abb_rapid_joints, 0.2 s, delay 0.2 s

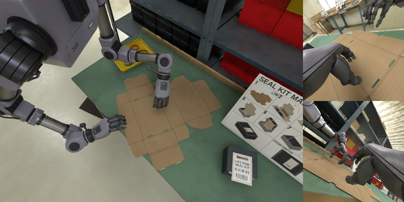R joints -50 5 95 -43 58 32, 188 -145 73, 63 52 -57, 44 36 82, 50, tips 15 14 124, 23 79 126, 5 79 125, -14 80 122, -35 80 109. L joints -5 -4 99 -146 94 110, 320 39 45, -21 -4 -98, -24 97 1, 60, tips 15 -9 124, 24 -84 125, 5 -84 125, -14 -84 122, -36 -85 110. Torso joints 588. Base. Camera 475 -432 841, -19 49 -85, 96 26 -6
T_ROB_R: MoveAbsJ [-49.8,5.1,94.9,-42.7,58.2,31.6], vmax, fine, tool0;
T_ROB_R: g_MoveTo 50.2;
T_ROB_R: Set_thumb [15.0,14.1,124.4];
T_ROB_R: Set_index [23.4,79.2,125.6];
T_ROB_R: Set_middle [5.0,79.5,125.3];
T_ROB_R: Set_ring [-13.7,79.7,121.8];
T_ROB_R: Set_little [-35.0,80.0,109.3];
T_ROB_L: MoveAbsJ [-4.9,-4.0,98.6,-146.1,94.3,110.5], vmax, fine, tool0;
T_ROB_L: g_MoveTo 59.7;
T_ROB_L: Set_thumb [14.7,-9.3,124.2];
T_ROB_L: Set_index [23.9,-84.1,125.2];
T_ROB_L: Set_middle [5.0,-84.0,125.3];
T_ROB_L: Set_ring [-14.1,-84.5,121.7];
T_ROB_L: Set_little [-36.0,-84.9,109.6];
Set_torso [587.7];
Set_base [0.0,0.0,0.0];

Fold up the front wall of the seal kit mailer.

T_ROB_R: MoveAbsJ [-48.2,5.5,92.5,-42.6,59.2,31.3], vmax, fine, tool0;
T_ROB_R: g_MoveTo 50.5;
T_ROB_R: Set_thumb [15.7,14.1,124.2];
T_ROB_R: Set_index [23.5,79.1,125.7];
T_ROB_R: Set_middle [5.0,79.6,125.3];
T_ROB_R: Set_ring [-14.1,79.5,121.7];
T_ROB_L: MoveAbsJ [-5.8,-3.4,93.7,-145.7,88.9,107.3], vmax, fine, tool0;
T_ROB_L: g_MoveTo 59.8;
T_ROB_L: Set_thumb [14.8,-9.4,124.2];
T_ROB_L: Set_index [23.4,-84.3,125.2];
T_ROB_L: Set_ring [-13.7,-84.0,121.7];
Set_base [0.1,0.0,0.0];
